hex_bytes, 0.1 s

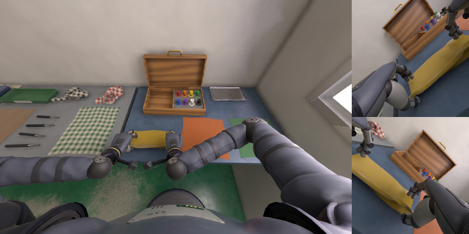R -25 559 272, 0 94 34, -12 -34 93, 47, tips 15 16 124, 24 77 125, 6 78 126, -10 40 66, -22 39 60. L -223 560 273, 1 94 34, -14 34 -93, 47, tips 15 -15 125, 23 -77 126, 6 -78 125, -10 -40 66, -21 -39 60. Base. Head 0 52. Camera 592, 0 78 62, 100 0 0

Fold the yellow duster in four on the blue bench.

8008067F080080080083A8008008008008008008008008008008008008008008007FF7FD7F880080080081F800800800800800800800800800800800800800800800800800800800800
